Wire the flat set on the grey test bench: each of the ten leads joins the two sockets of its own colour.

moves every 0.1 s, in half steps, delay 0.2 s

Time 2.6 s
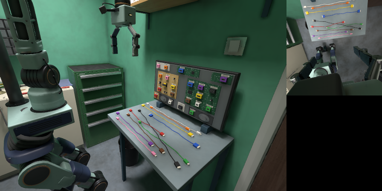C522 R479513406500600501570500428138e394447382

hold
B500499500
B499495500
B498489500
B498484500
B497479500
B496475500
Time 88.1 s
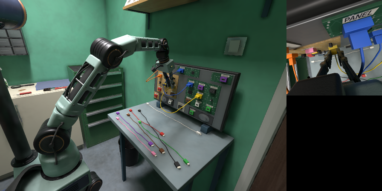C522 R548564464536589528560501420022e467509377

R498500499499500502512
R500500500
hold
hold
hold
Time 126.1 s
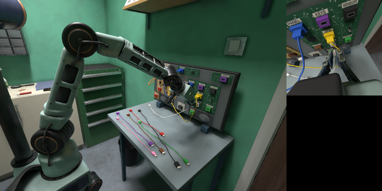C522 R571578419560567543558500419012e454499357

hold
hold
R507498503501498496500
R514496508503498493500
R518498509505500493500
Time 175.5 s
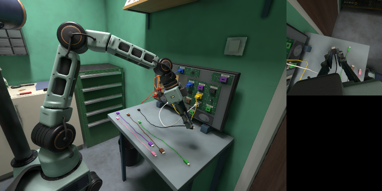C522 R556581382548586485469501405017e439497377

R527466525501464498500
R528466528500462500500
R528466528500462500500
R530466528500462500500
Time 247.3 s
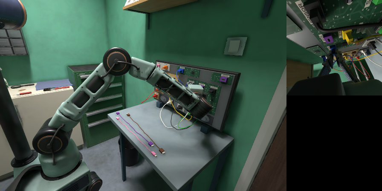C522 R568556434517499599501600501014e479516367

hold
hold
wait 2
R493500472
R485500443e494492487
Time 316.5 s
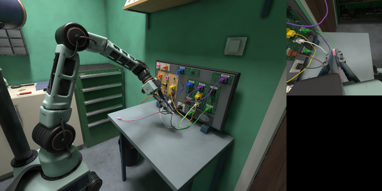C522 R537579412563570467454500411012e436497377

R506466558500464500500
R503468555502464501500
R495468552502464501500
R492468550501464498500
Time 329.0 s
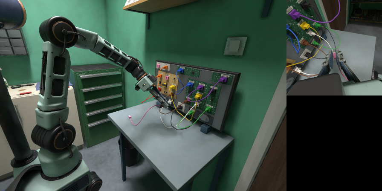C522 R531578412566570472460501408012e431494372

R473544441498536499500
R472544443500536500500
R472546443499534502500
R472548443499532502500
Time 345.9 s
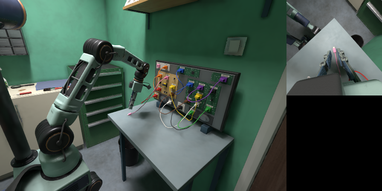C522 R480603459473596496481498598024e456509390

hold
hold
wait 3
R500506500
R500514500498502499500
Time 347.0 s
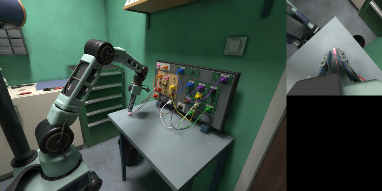C522 R479608459473596496481499598024e457510392

R504520501500502500500e500508511
R504516501
R500508500
hold
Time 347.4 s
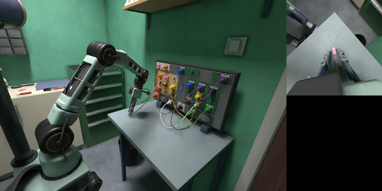C522 R480613459473596496483499598024e457512393

R500500500
R500500500500500500476
hold
hold
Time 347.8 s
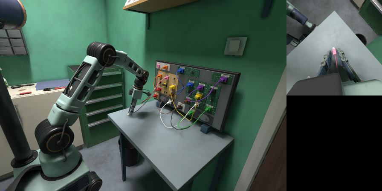C522 R480614459473596496483499598024e457512393

hold
hold
hold
hold
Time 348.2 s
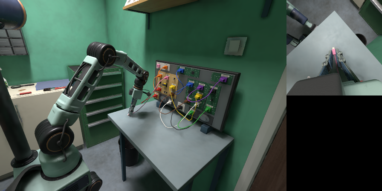C522 R480614459473596496483499598012e457512393

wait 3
R499478504500506500500
R497456507502514501500
R496444509504522501500
R500446511506530502500
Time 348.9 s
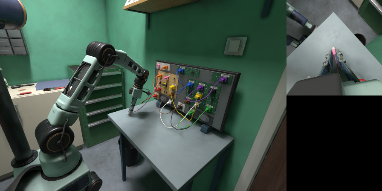C522 R480609460473596498487499599012e456510392

R502450511507536505500
R504452512507536505500
R507454511507536503500
R508458512506536502500
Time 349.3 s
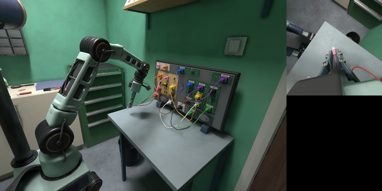C522 R480598462471595509513494599012e453506386

R510460512506534502500
R511464515507534505500
R512464513507536505500
R514466514507534503500
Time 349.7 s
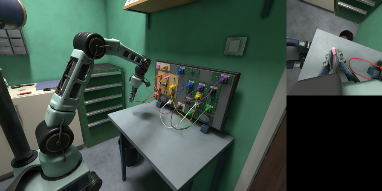C522 R482589465473594522539490592012e449502382

R516466515507534503500
R518468515506536502500
R518470515506536502500
R516470515507534503500
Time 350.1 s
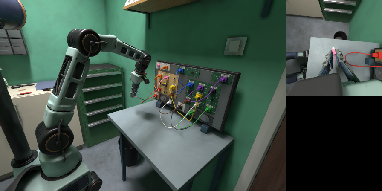C522 R486582468479592533562487577012e446500378

R518470513507534503500
R518472513507536503500
R517472513507536503500
R517472513506536502500
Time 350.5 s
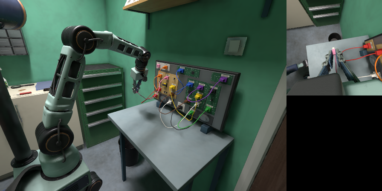C522 R490575471487589543581485557012e443498375

R518472513506534502500
R520472514508534501500
R518472513508536501500
R518472513507536503500
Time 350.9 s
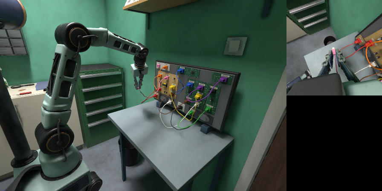C522 R494569474497587550593484533012e439496373

R518472513507534503500
R518470513507534503500
R518470513507536503500
R518472513507536503500
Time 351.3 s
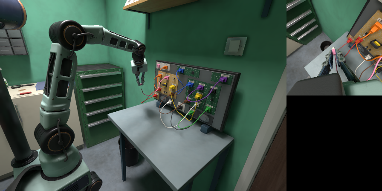C522 R498563477509584554599485506012e436495372

R518470513506534502500
R520468514506536502500
R520470514507536503500
R520470516508536501500
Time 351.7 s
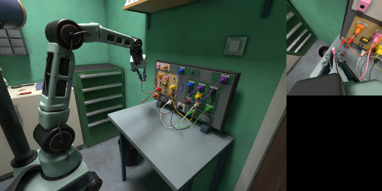C522 R502556480522582553597488479012e434495372

R522468517508536501500
R521466519507536503500
R523466517507536503500
R523466519507534503500
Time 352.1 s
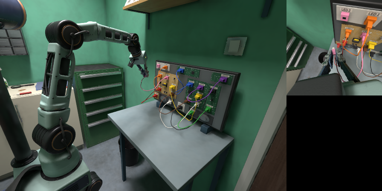C522 R507548484536579550586492450012e433496375

R525464520508534501500
R526464521508536501500
R526466521508534501500
R528468521507530503500
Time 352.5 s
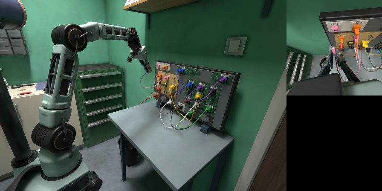C522 R512541487546577544573496431012e434498383

R528472521506520502500
R525478518502510501500
R514488509
hold
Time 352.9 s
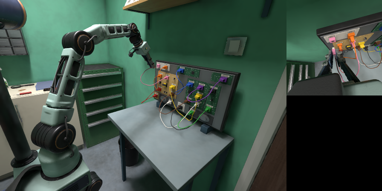C522 R517535492551577539561500421012e437503392

R500498500501500498500
R500500500
hold
hold
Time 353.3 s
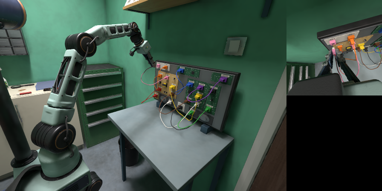C522 R518534492552576539561500420012e437503393

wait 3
R507498503502502501500
R513498505
R517500506502502501500
R514498508
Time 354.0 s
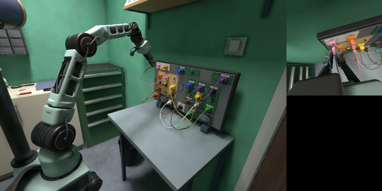C522 R519534493552576539560501420012e438504393

R512500509
R512500509
hold
R505500504
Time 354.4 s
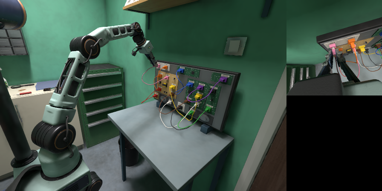C522 R522534494552576539560501420012e440506396

hold
hold
R510500508
R517500513
R522500515
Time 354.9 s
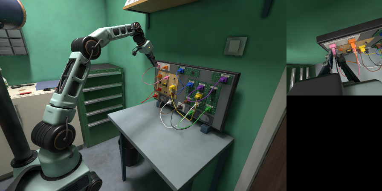C522 R522534494551576539559501420012e441507397

R524502515
R520502514503500497500
hold
R512502507
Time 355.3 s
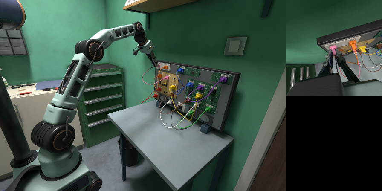C522 R523534495551577539559501420012e443509399

R506502502
R502500501
R499500497
R497500497
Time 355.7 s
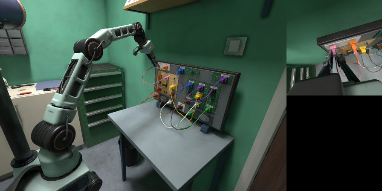C522 R523534495551576539560501420012e442508398

hold
hold
R501500498500500500512
R502500501
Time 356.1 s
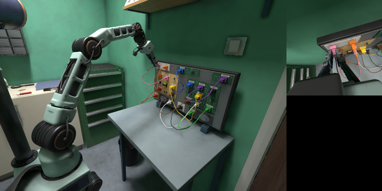C522 R523534495552576540560502420012e441507397

hold
hold
hold
hold
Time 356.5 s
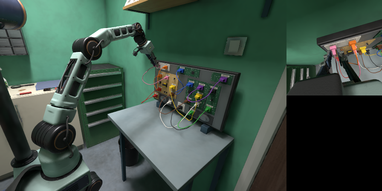C522 R523534495552576540560502420024e441507397

hold
R486486491
R472472479
R456458469
R447456465500500500528
R437456463
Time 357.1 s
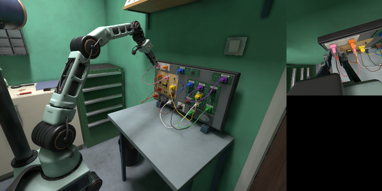C522 R519530492552575540560502420024e438503392

R434462465499500502540
R433468468499500502540
R430472469497502503540
R431478472494502504540
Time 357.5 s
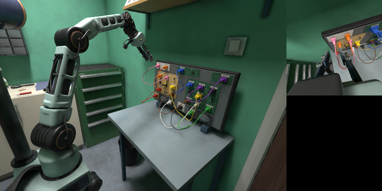C522 R506521484552575540560502420054e430497382

R438486477494500504540
R451492482496500505540
R467494485496500505535
R483498494
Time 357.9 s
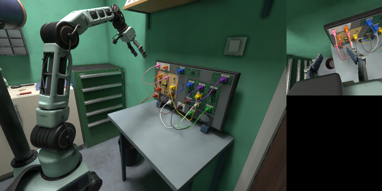C522 R491517479550578538559501419110e426495376

hold
hold
R502500501
hold
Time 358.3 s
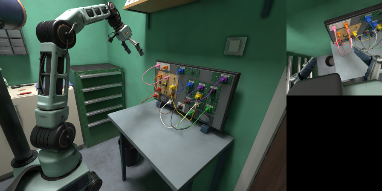C522 R488516477549579537559501419138e425495376

hold
hold
hold
hold
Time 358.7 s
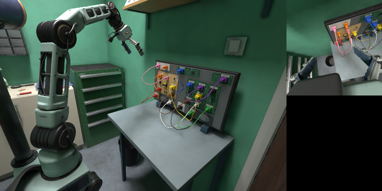C522 R488516477549579537559501419138e425495376

hold
hold
hold
hold
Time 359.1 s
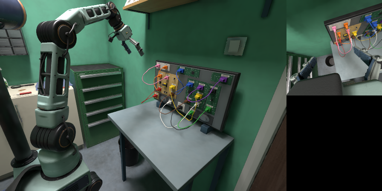C522 R488516477549579537559501419138e425495376

done
